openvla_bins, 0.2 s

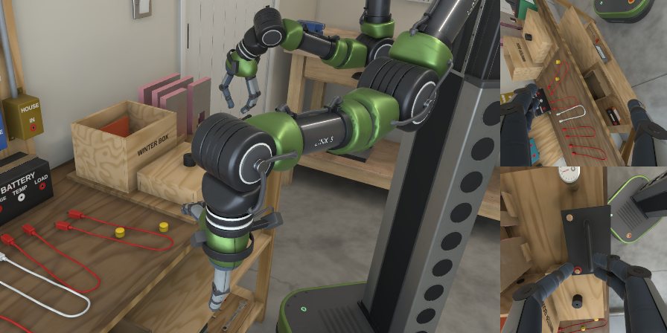R -32 -172 1299, -8 88 47, 89 28 -37, 28, tips 0 -23 145, 12 22 147, -12 22 147. L -69 132 704, -31 38 87, 25 92 -31, 126, tips 0 75 145, 12 -74 147, -12 -74 147. Base. Camera 642, 7 -88 -47

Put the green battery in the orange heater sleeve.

133 128 130 128 128 127 57 128 128 128 128 128 128 128 128 128 128 128 128 128 128 128 255 128 128 128 128 128 128 128 128 128 128 128 128
